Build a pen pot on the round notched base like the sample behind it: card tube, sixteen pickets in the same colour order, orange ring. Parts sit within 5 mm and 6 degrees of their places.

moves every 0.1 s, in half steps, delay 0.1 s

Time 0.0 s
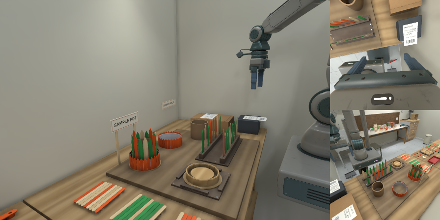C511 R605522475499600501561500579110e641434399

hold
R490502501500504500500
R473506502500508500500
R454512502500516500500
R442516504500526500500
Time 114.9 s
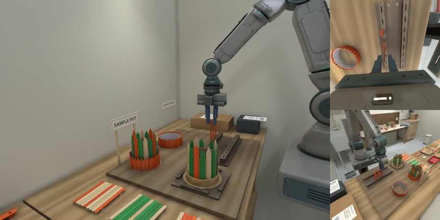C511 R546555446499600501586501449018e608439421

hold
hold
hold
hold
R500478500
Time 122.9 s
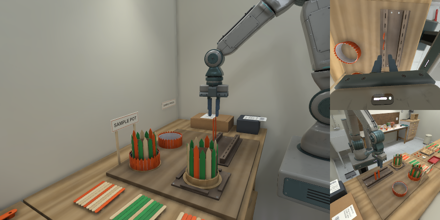C511 R549548450499600500589501454018e613437418

R507538523502514499500
R504536511502506499500
R501526504
R500512500
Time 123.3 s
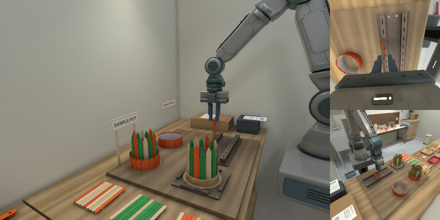C511 R550555454499600501586501448018e610439422

hold
hold
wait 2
R500500500500500500482
hold
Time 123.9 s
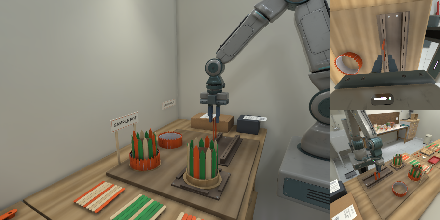C511 R550555453499600501586501449014e610439422

hold
hold
hold
hold
R500480500
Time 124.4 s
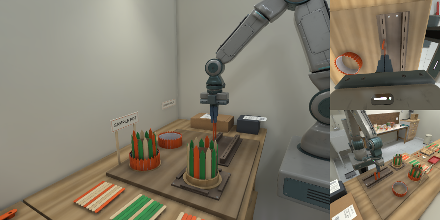C511 R550555453499600501586501449001e610439422

R501460497
R507446489
R513444475
R513450448
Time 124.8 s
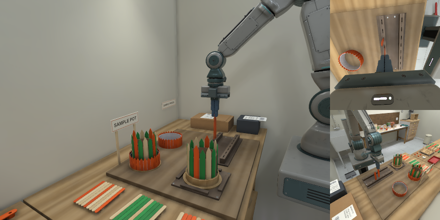C511 R551545451499600501586502449001e616436416

R512458420
R503470405499500498500
R495478401
R486484399
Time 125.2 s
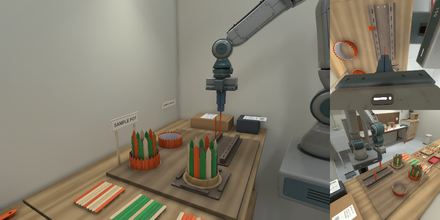C511 R552538432499600501586501448001e624434406

R484488398
R482490399
R481490401
R481488401
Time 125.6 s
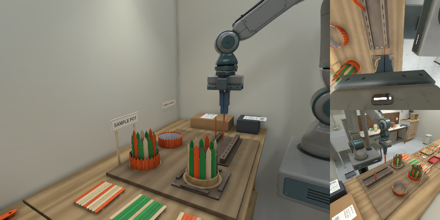C511 R548535410499600501586501448001e625434402

R480490399
R478492400
R473500404
R462520420
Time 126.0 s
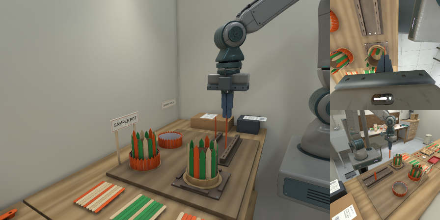C511 R544534388500600501586501449001e621435402

R453540439e419516528
R460550469
R475550495
R489538506
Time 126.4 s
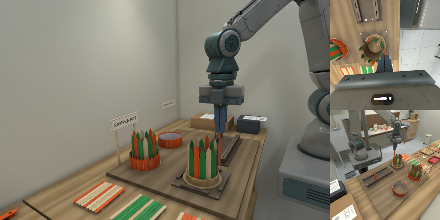C511 R536544380500600500586500448001e605438407

R496524506
R499512503
hold
hold
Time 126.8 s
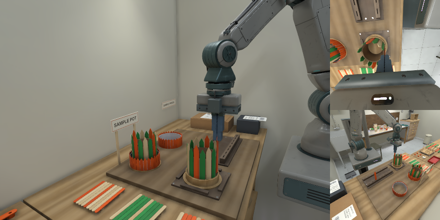C511 R535547381500600500586500448001e603439408

R500498500
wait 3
R500502500
R498506501
R498514501
R498518501
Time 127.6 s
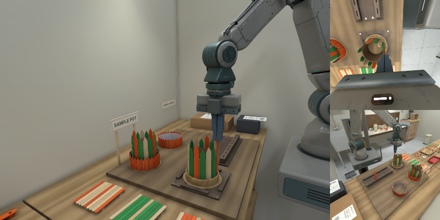C511 R535548381500600500586500449001e602439408

R500522500
R501524502
R501522502
R500516500
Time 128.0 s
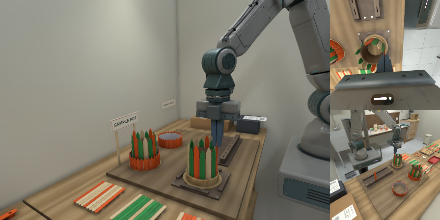C511 R535553381500600500586500448001e599440408

hold
hold
R500500500
hold
R500500500500500500517
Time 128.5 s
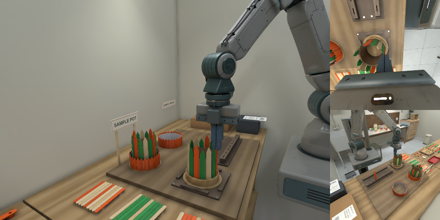C511 R535554381500600500586500449001e598441409

hold
hold
hold
hold
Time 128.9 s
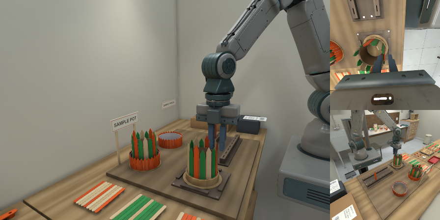C511 R535554381500600500586500449018e598441408

hold
hold
R500478500
R502458506
R511452534
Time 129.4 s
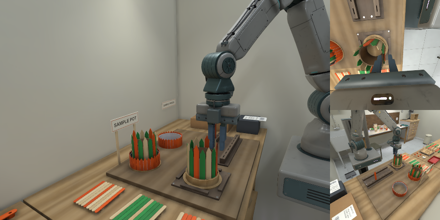C511 R534551381500600500586500448018e601439408

R518460568
R524474593
R527488603
R527496605
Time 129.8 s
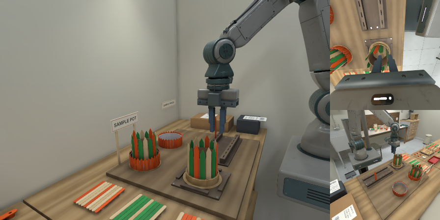C511 R538544396499600500586501449018e612436408

R526500605
R526500605
R526500605500500500500
R526500605
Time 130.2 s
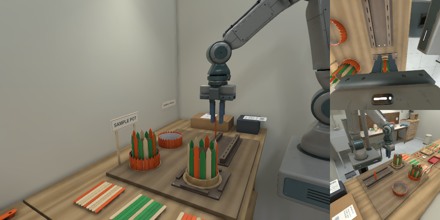C511 R544544419499600500586501449018e617435410

R527502605
R526502605
R525506603
R524514601
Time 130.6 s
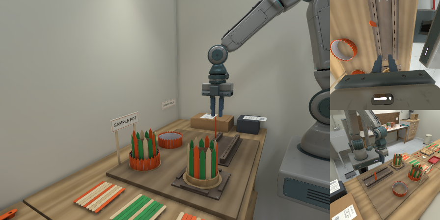C511 R550544442499600500586501449018e617436415

R524524595
R518536570
R511546541e484512543
R503540516
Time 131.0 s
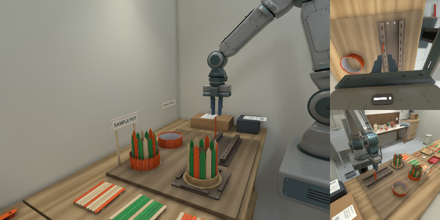C511 R554551459499600500586501448018e614438424

R502526506
R500512500
hold
hold
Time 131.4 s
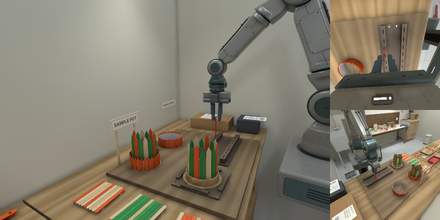C511 R555556461499600501586501449018e612439426

hold
hold
R500500500500500500482
hold
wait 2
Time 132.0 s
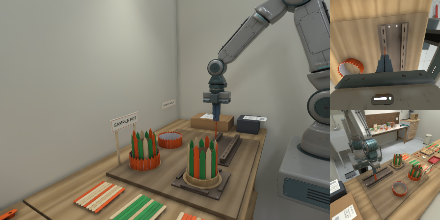C511 R555556461499600501586501449001e612439426

hold
hold
R500480500
R497458499
R480444498
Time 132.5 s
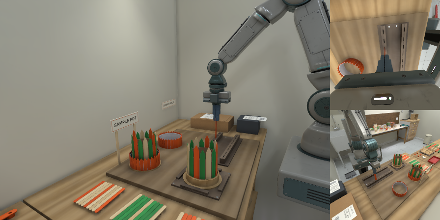C511 R554553461499600501586501448001e614438424

R458442495
R441446475
R436454451
R439468429
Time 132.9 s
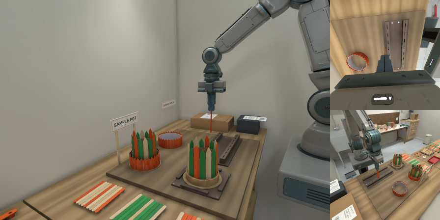C511 R545541457499600501586501448001e613438421

R446480417
R452486410
R452488410
R453488412
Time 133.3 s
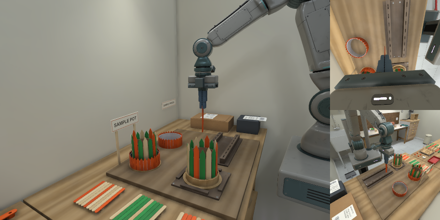C511 R534536439499600501586501449001e609438418

R452488410
R452488410
R452490410
R456498409e461512498
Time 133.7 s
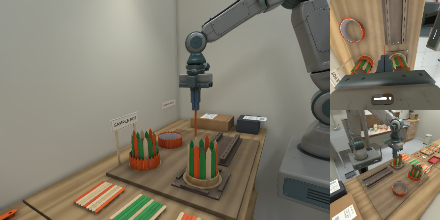C511 R523534420500600500586501448001e603440415

R460508408
R469528411
R478544419
R488548443
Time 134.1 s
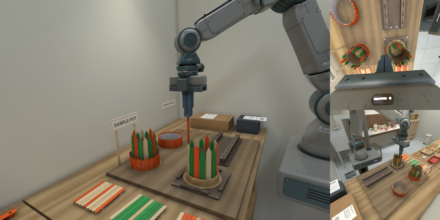C511 R516538400500600500586500449001e594443414

R495546466
R501534485
R503524495
R502512499
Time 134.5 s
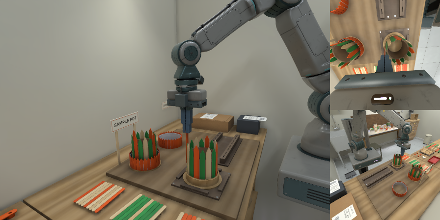C511 R515546393500600500586501449001e589445413

hold
hold
hold
hold
R504502499
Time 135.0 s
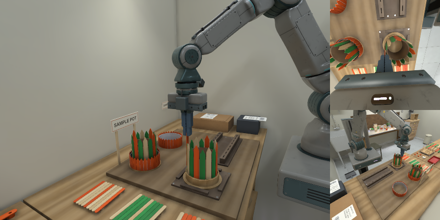C511 R515547393499600500586501449001e589445413

R505506496
R505512496
R502518499
R500524500
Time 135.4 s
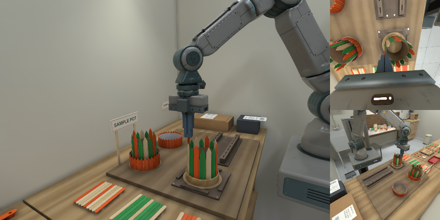C511 R515550393499600500586501449001e589445413

R500526500
R500522500
R501514502
R500506500
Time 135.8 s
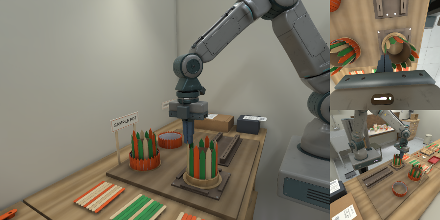C511 R515554393499600500586501449001e586447413

R500502500
hold
hold
R500500500500500500517
hold
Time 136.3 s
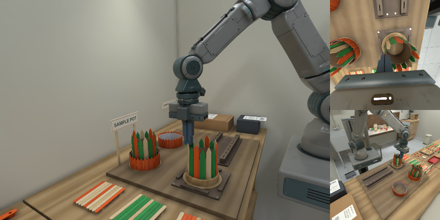C511 R515555393499600500586500449003e586447413

hold
hold
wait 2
R503480501
R502460506
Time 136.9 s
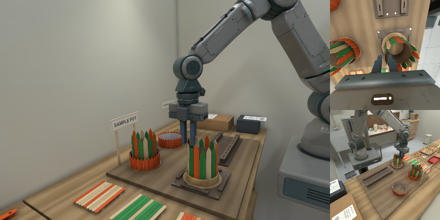C511 R515553393500600500586500449018e587446413

R498452526
R494460552500500500540
R490486579499500498540
R488514594500500500540e493512542
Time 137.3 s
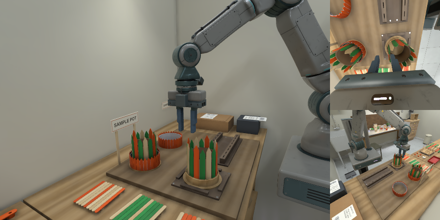C511 R514546403500600500586500449058e591445415

R486528599500500500540
R488528600500500500538
R488528600
R488528600
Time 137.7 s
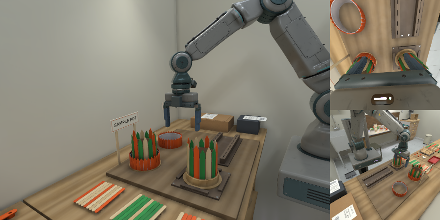C511 R512552424500600500586500449109e588448425

R488528600
R488526599
R488526600
R488528600
